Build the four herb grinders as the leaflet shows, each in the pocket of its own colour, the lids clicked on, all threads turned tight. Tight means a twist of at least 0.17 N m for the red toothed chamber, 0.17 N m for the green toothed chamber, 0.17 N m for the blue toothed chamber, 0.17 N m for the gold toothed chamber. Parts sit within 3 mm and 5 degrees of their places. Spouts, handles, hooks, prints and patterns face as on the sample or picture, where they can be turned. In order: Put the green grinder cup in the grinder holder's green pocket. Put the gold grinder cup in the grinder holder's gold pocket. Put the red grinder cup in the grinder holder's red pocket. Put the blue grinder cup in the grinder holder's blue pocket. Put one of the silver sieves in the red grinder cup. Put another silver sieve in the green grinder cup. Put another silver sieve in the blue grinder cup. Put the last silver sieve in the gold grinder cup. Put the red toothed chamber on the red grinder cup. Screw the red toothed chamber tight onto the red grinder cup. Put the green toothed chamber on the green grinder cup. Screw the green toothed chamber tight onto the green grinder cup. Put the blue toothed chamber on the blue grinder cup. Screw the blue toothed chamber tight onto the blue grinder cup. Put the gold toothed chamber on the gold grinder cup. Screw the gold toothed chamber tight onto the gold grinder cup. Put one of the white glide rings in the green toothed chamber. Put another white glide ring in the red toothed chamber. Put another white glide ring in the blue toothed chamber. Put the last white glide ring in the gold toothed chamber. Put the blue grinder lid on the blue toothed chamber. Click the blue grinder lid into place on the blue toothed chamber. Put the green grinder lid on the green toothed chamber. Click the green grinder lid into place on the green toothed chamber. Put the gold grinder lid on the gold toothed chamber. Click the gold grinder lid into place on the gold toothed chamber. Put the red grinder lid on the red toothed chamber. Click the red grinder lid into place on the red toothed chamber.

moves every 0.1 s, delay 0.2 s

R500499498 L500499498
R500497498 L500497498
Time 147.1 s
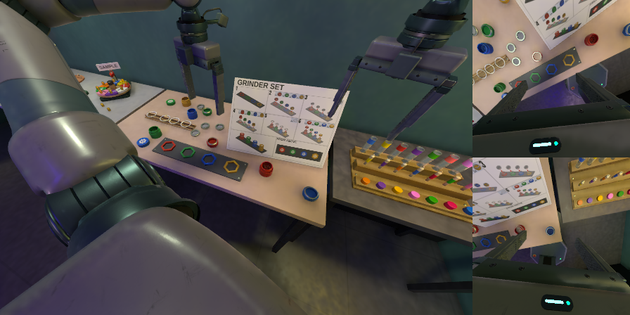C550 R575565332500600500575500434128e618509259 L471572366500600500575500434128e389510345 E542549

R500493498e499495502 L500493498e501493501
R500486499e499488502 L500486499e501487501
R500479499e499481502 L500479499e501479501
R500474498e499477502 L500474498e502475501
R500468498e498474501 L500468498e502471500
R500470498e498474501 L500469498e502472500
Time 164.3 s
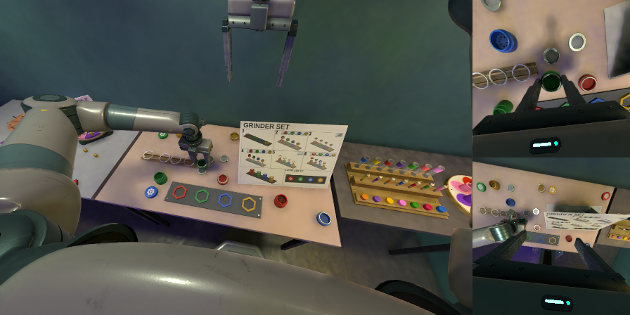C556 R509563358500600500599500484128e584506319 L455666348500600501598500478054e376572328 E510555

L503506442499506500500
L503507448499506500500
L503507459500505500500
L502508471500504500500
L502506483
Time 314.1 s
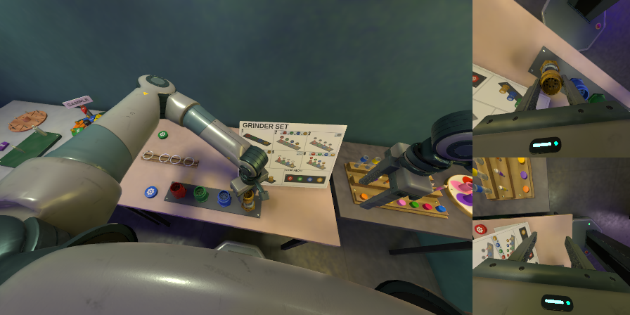C556 R597620298500600500463500407074e662549244 L510664309500600500424500435055e439574349 E510555

L499500499500498500500
L499499499
hold
hold
hold
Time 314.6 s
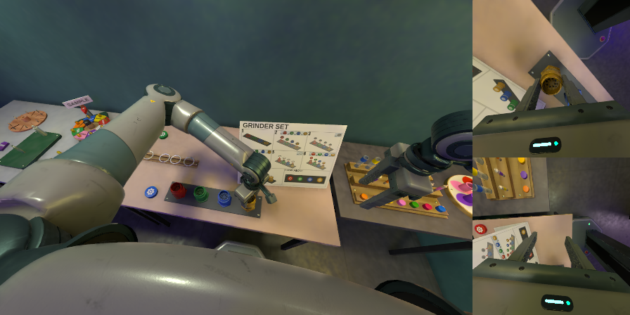C556 R598620298500600500463500407074e663549244 L510665308500600500429500430055e440576349 E510555

hold
hold
hold
L498499500
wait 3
L498503499
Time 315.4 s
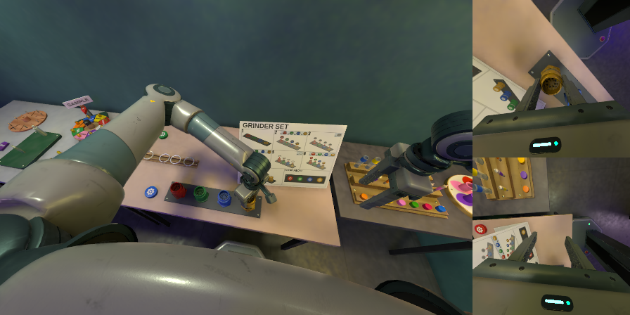C556 R598620298500600500463500407074e663549244 L510665308500600500429500430055e439576349 E510555

L498507499501499500500
L498510499
L498510499
L499508499
L499506499500503499500e494514496
L499504500500517500500e495511497
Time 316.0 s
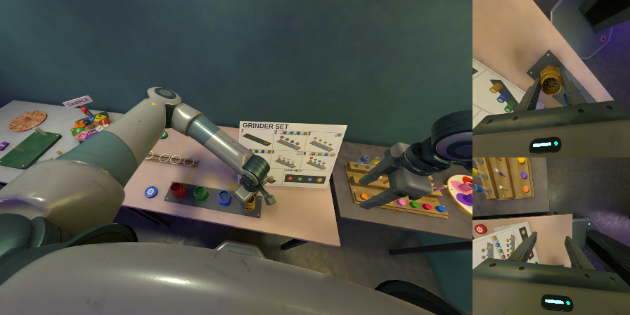C556 R598620298500600500463500407074e663549244 L510669308500600500429500429055e439579348 E510555

L499502499500535500500e501500500
L499502499500553500500
L499502499500564500500e512472508
L499502500500570500500
L498502500500572500500e518467506
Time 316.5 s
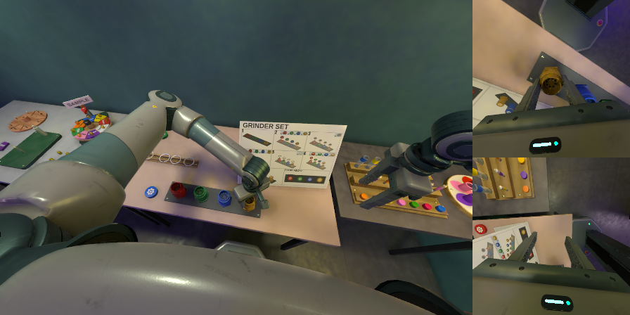C556 R598620298500600500463500407074e663549244 L510670308500600501405500468055e441577349 E510555

L498502500500572500500
L498502499500572500500e519467504
L498502499500572500500
L498502499500573500500e525466500
L498502499500573501500
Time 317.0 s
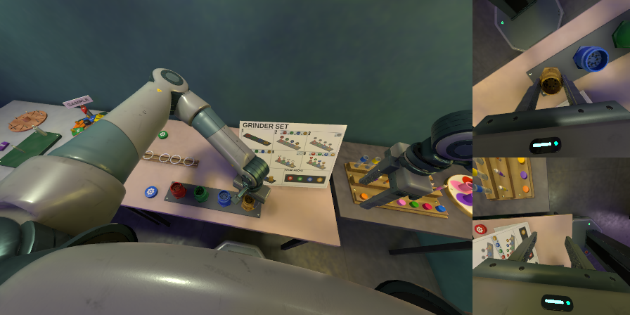C556 R598620298500600500463500407074e663549244 L510670308500600501429500570055e449562351 E510555

L498502499500572501500e528468497
L498502499500572501500e530467495
L498502499500572500500
L498502499500572500500e534468490
L498502499501572500500
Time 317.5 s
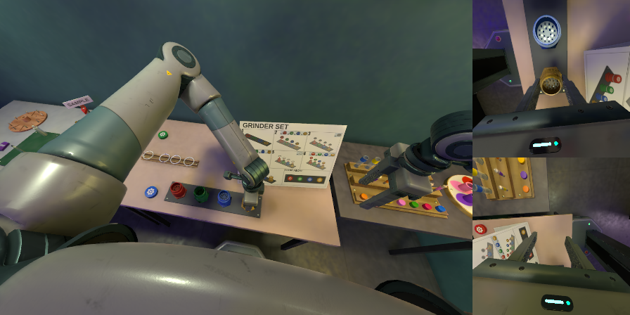C556 R598620298500600500463500407074e663549244 L510669308500600500542500591055e461547350 E510555

L498502499501572501500e540468485
L498502500501572501500e543469481
L498502500501571501500
L498501500501570500500e532479483
L498501500501569500500e520489489
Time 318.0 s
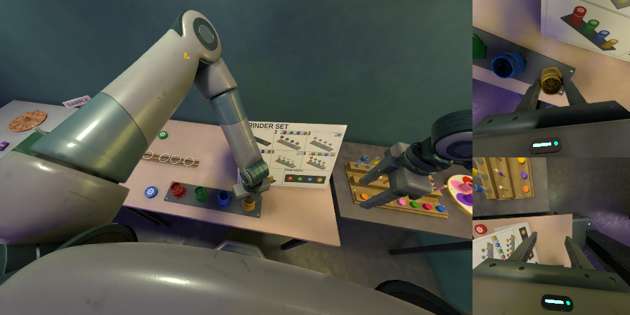C556 R597620298500600500463500407074e663549244 L510670308500600500599500514055e477532343 E510555

L498501500501569500500e509498495
L498501500500569500500e505501497
L498501500501569500500e502502499
L498501499501569500500e501503500
L498501499501569500500e501503500
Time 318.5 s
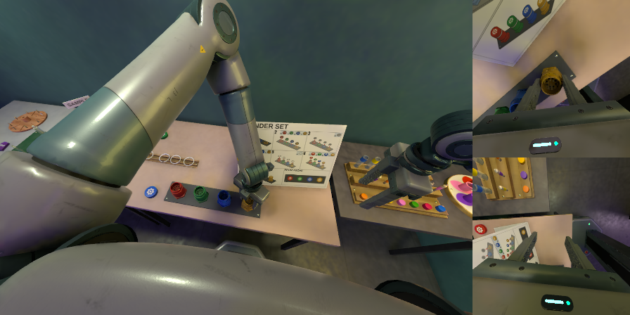C556 R597620298500600500463500407074e662549244 L510670308500600500560500420055e482529341 E510555

L498501499501565500500e501503500
L498501499501559500500e501502500
L498501499500543500500e502503499
L498501499500524500500
hold
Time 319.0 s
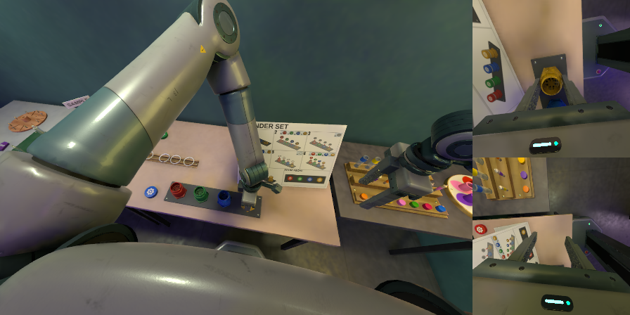C556 R597620298500600500463500407074e662549244 L510670308500600500461500408055e482529341 E510555

hold
hold
L499501499500483500510e470524517
L499501499500464500509e440550530
L499501499500445500500e415580535
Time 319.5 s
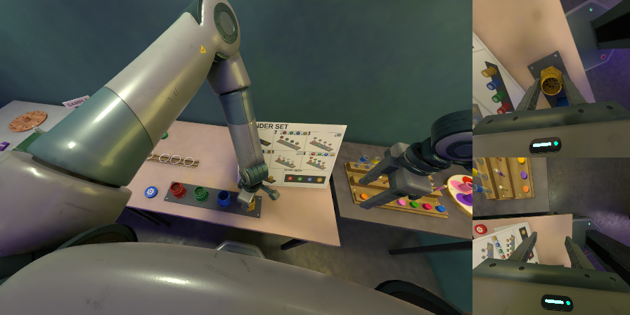C556 R597620298500600500463500407074e662549244 L510670308500600500455500411055e480531342 E510555

L497500501500435500500e420583523
L496500501500430500500
L498499500501429500500
L500499498501429500500
L500499498500429500500
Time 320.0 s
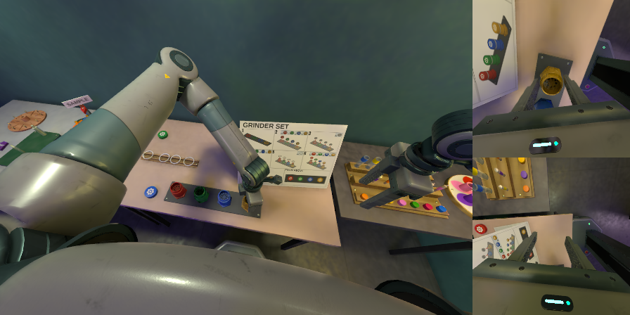C556 R598620298500600500463500407074e663549243 L510670308500600500542500409064e451560351 E510555

L499500500500429499500
L498500500500429499500e480531495
L498500500501428499500
L499499499501428500500
L500499499500428500500
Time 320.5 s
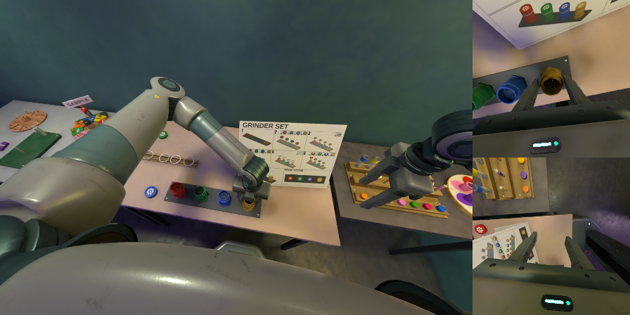C556 R597620298500600500463500407074e663549244 L510670308500600500600500497064e441575349 E510555

L500499499500429499500
L499500499500429499500e486530489
L498500499501430500500
L499499499500433500500
L499499499500436500500e492524489
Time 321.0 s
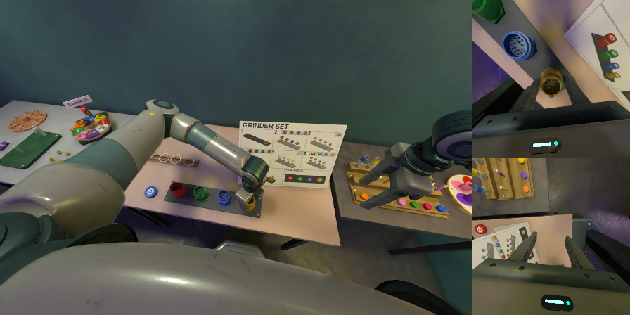C556 R598620298500600500463500407074e663549244 L510670308500600500537500593064e435590344 E510555

L499499500501436500500e493521490
L499500500501434500500
L499500499501431500500
L499500499500429499500
L499499499500429499500e494532480
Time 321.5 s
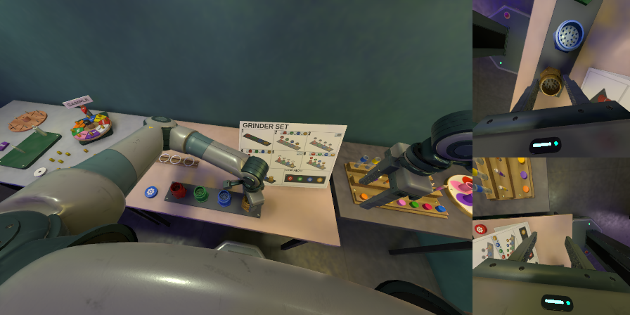C556 R598620298500600500463500407074e663549244 L510670308500600500449500586064e431602338 E510555

L499499499500429500500
L499499500501429500500
L499500499501429500500
L499500499501433500500e500520484
L499500499500440500500e501501499
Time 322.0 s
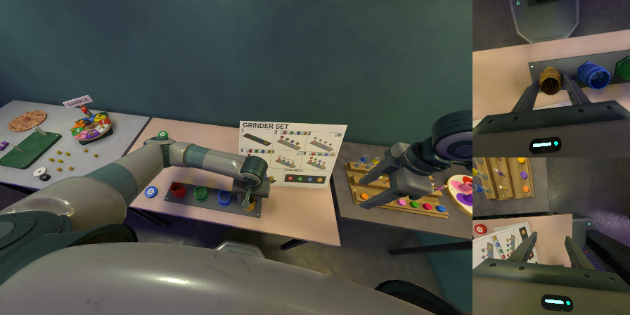C556 R598620298500600500463500407074e663549244 L510670308500600500400500493064e429617328 E510555

L499499500500456500500e501493506
L499499500500476500486
L499499499500503500500
L499499499500527500500
L499499499500547500500
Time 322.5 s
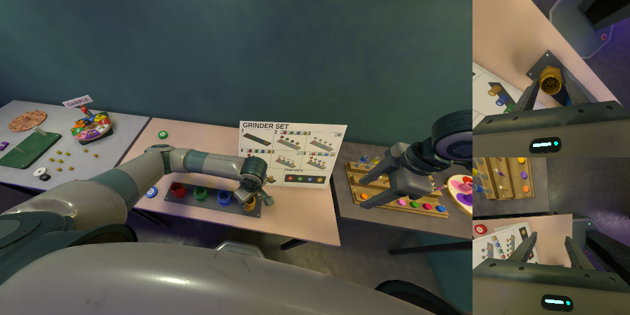C556 R598620298500600500463500407074e663549244 L510670308500600500429500430055e429618328 E510555

L499499499500561500493
L499499499500568500504e505465524
L499499499500571500500
L498500499500571500500
L498500498500571500500e508465519
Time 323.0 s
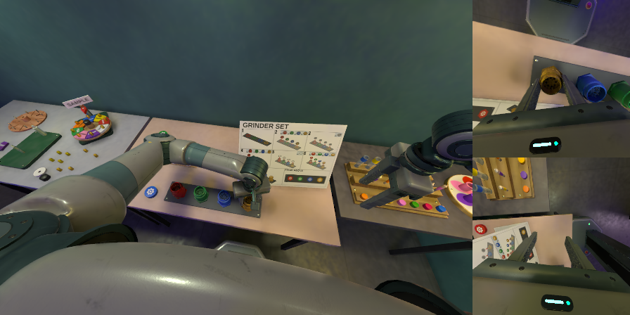C556 R598620298500600500463500407074e663549244 L510670308500600500400500503055e430605337 E510555

L498500498500571500500
L498500499500572501500
L498500499500572501500
L497500499500571501500e514466513
L497500499500571500500
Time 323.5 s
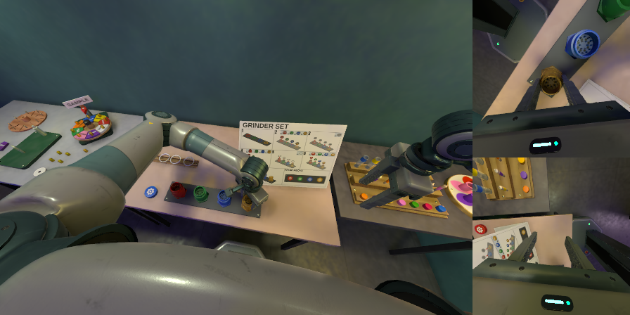C556 R597620298500600500463500407074e663549244 L510670308500600500459500591055e434590344 E510555

L497500500501571501500
L497500500501572501500e519467509
L498500500501572501500
L498500500501571501500
L498500500500571501500e521465506
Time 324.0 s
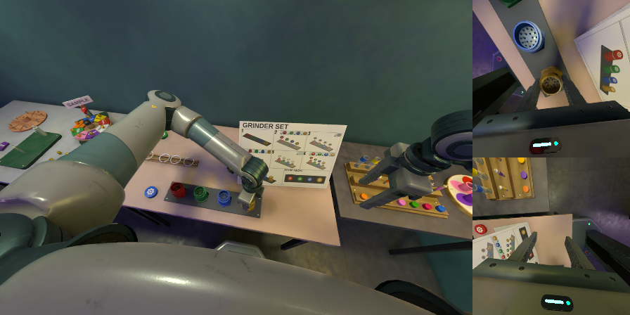C556 R597620298500600500463500407074e663549244 L510670308501600500563499577055e441576349 E510555

L498500500500571501500
L498500500500572501500
L499500500501572500500e525467501
L499500500501572500500
L499500500501571500500
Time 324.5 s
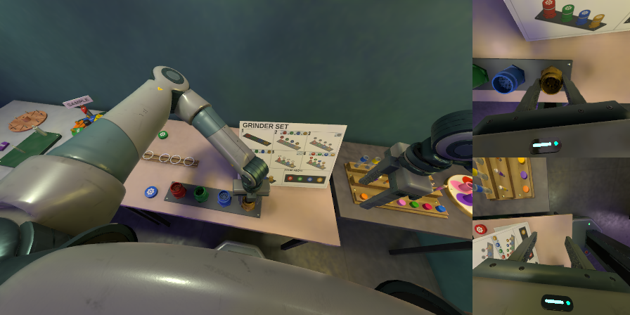C556 R597620298500600500463500407074e663549244 L510670308500600499597500478055e450561351 E510555

L499500500501571500500e528469496
L500501500501571500500
L500501500500572500500e533466492
L500501499500567500500e523477494
L499501499500560500500e516486495
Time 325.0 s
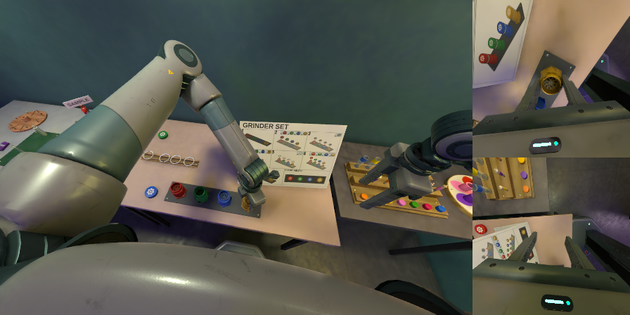C556 R598620298500600500463500407074e663550244 L510671308500600500512500401055e463546350 E510555

L499501499501543500500
L499500499500524500500
hold
hold
hold
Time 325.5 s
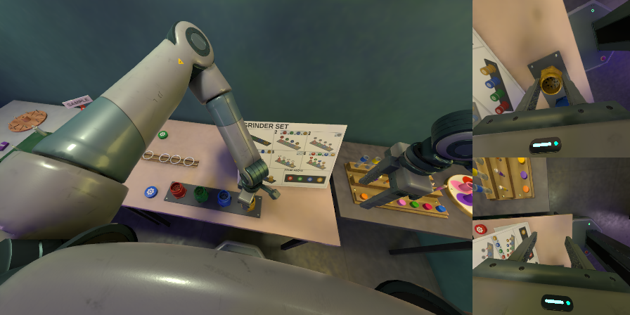C556 R597620298500600500463500407074e662549244 L510670308500600500454500411055e467541348 E510555

L499500499500497500510
L499500499500482500509
L500500499500464500500e475527508
L499500498500446500500e464542509
L498500499500436500500
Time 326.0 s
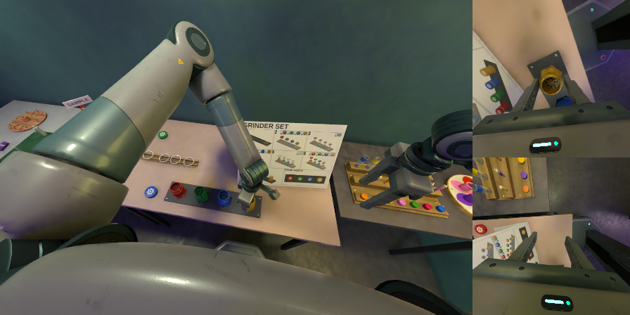C556 R597620298500600500463500407074e662549244 L510670308500600500472500404064e464544349 E510555

L498499500500431500500
L499500500501429500500
L500499499501429500500
L500499499501429499500
L499499499500429499500e478532497
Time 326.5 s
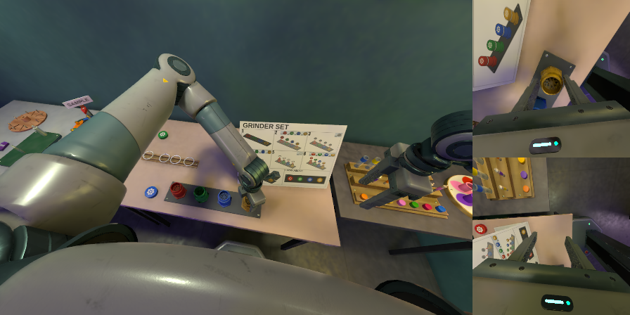C556 R598620298500600500463500407074e663549244 L510671308499600500569501428064e450563351 E510555

L498500499500428499500
L498500499500428500500
L499500499500428500500
L500499499500429499500e484530492
L499499499500429499500
